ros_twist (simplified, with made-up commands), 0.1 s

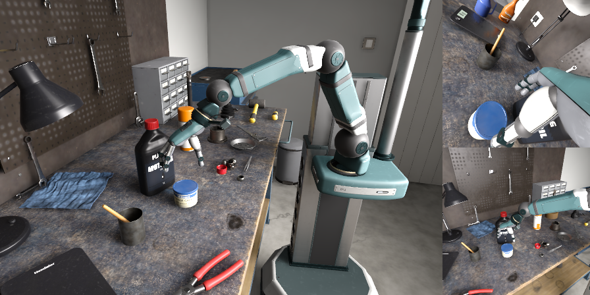R 330 -557 992, 0 -2 -100, 42 -91 2, 92, tips 15 -7 124, 21 100 125, 4 100 125. Camera 1080 -352 1400, -90 -11 -42, -12 99 0

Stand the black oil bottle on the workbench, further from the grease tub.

twist: {linear: {x: -0.024, y: -0.033, z: 0.226}, angular: {x: -0.11, y: 0.12, z: 0.17}}
gripper: {position: 0.092}
thumb: {thumb_x: 0.000, thumb_y: 0.000, thumb_z: 0.000}
index: {index_x: 0.000, index_y: 0.000, index_z: 0.000}
middle: {middle_x: 0.000, middle_y: 0.000, middle_z: 0.000}
